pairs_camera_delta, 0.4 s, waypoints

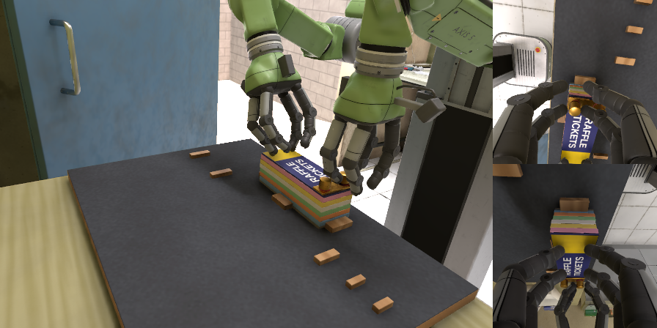R 70 -34 628, 24 97 0, 83 -20 53, 24, tips 18 -20 146, 18 20 147, -18 20 147, -18 -20 147. L 155 19 535, -6 90 44, -80 22 -56, 18, tips 18 17 147, 18 -17 147, -18 -17 147, -18 16 146. Base. Camera 1235, 6 -90 -43

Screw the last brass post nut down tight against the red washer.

R: position x=+0 y=+5 z=+3 grip=+7 index index_x=+0 index_y=+7 index_z=+3 middle middle_x=+0 middle_y=+0 middle_z=+0 ring ring_x=+0 ring_y=+0 ring_z=+0 | L: position x=+6 y=-5 z=+13 rotation rx=+3.3 ry=-48.3 rz=-23.5 grip=+1 thumb thumb_x=+0 thumb_y=+0 thumb_z=+0 index index_x=+0 index_y=+0 index_z=-1 middle middle_x=+0 middle_y=+0 middle_z=+0 ring ring_x=+0 ring_y=+2 ring_z=+1 | base forward=+0 left=+0 turn_left=+0.0
